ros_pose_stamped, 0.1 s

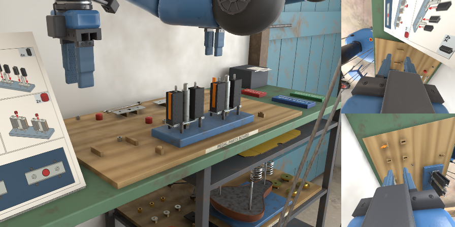R 591 -222 173, 0 1 -100, -100 1 0, 28. L 443 328 181, 1 0 -100, 100 0 1, 38. Base. Camera -136 627 311, 70 -64 -30, -67 -74 1
right_pose: {position: {x: 0.5907, y: -0.2221, z: 0.1725}, orientation: {x: -0.705, y: 0.709, z: 0.003, w: 0.001}}
right_gripper: {position: 0.0284}
left_pose: {position: {x: 0.4427, y: 0.3281, z: 0.1815}, orientation: {x: 0.708, y: 0.706, z: 0.001, w: 0.004}}
left_gripper: {position: 0.0380}
base: {forward: 0.0000, left: 0.0000, turn_left: 0.000}

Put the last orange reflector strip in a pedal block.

right_pose: {position: {x: 0.6178, y: -0.2605, z: 0.1584}, orientation: {x: -0.705, y: 0.709, z: -0.001, w: -0.001}}
left_pose: {position: {x: 0.4427, y: 0.3283, z: 0.1814}, orientation: {x: 0.708, y: 0.706, z: 0.001, w: 0.003}}
base: {forward: 0.0001, left: 0.0001, turn_left: 0.000}
